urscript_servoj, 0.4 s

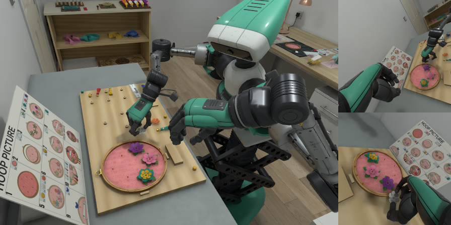R joints 104 28 -85 109 64 -69 48, 509 59 881, 0 0 -100, 80 60 0, 16, tips 17 24 106, 18 66 108, 7 44 67, -10 42 59, -21 41 53. L joints 89 88 -26 99 117 -88 -15, 440 382 1156, 20 -16 -97, -77 59 -26, 12, tips 15 -33 125, 21 -60 125, 4 -60 126, -12 -61 122, -28 -63 109. Torso joints 148. Base. Camera 583 724 1504, -21 -76 -61, -97 22 6
servoj([1.8083, 0.4950, -1.4855, 1.9078, 1.1129, -1.1961, 0.8461]) # right
rq_move(213) # right
set_thumb([0.017, 0.024, 0.106]) # right
set_index([0.018, 0.066, 0.108]) # right
set_middle([0.007, 0.044, 0.067]) # right
set_ring([-0.010, 0.042, 0.059]) # right
set_little([-0.021, 0.041, 0.053]) # right
servoj([1.5453, 1.5377, -0.4488, 1.7238, 2.0467, -1.5394, -0.2646]) # left
rq_move(223) # left
set_thumb([0.015, -0.033, 0.125]) # left
set_index([0.021, -0.060, 0.125]) # left
set_middle([0.004, -0.060, 0.126]) # left
set_ring([-0.012, -0.061, 0.122]) # left
set_little([-0.028, -0.063, 0.109]) # left
set_torso([0.148])
set_base([0.000, 0.000, 0.0000])

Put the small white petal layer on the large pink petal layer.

servoj([1.8106, 0.1953, -1.5079, 1.7222, 1.0390, -1.2320, 0.9732]) # right
rq_move(223) # right
set_thumb([0.017, 0.027, 0.105]) # right
set_index([0.018, 0.063, 0.106]) # right
set_middle([0.007, 0.045, 0.065]) # right
servoj([1.5384, 1.5447, -0.4529, 1.7280, 2.0523, -1.5297, -0.2679]) # left
set_index([0.021, -0.060, 0.126]) # left
set_little([-0.027, -0.063, 0.109]) # left
set_torso([0.149])
set_base([0.000, 0.000, -0.0005])
